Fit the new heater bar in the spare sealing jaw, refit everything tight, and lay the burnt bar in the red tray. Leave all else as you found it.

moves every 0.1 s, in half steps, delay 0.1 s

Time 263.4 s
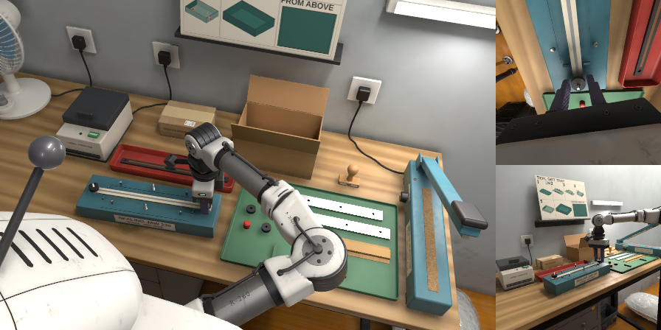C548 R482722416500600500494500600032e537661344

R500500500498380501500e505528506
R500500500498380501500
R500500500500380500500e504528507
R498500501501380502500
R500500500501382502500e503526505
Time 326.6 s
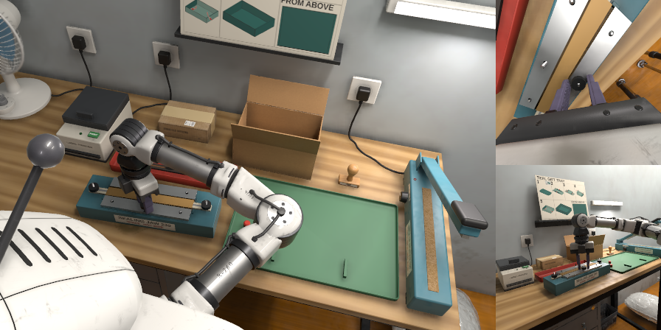C548 R443721414502600497566497425032e522675373

R500500500497380504500
R500500500497380504500e502500499
R500500500497380504500e501488497
R500500500497380504500
R500502500497380504500e500522504
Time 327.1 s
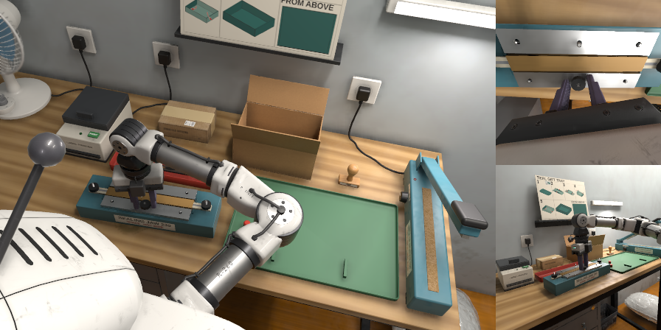C548 R443720413503600498598498520032e522674372

R500500500497388504500
R500498500499426503500
hold
hold
hold
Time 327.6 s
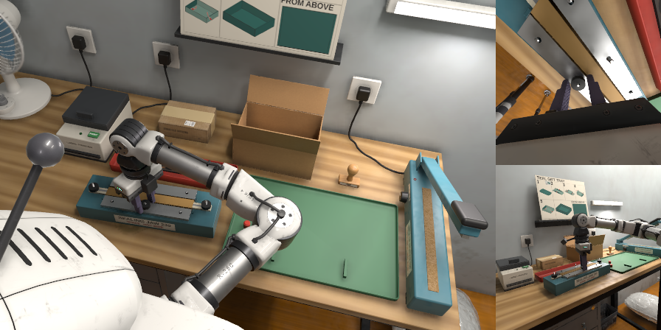C548 R443720414502600498559500581032e521678373

R499500498500502500484
R501500497500510500500
R501500497502548499500e502484495
R500500500501588497500
R500500500503614496500e501468493
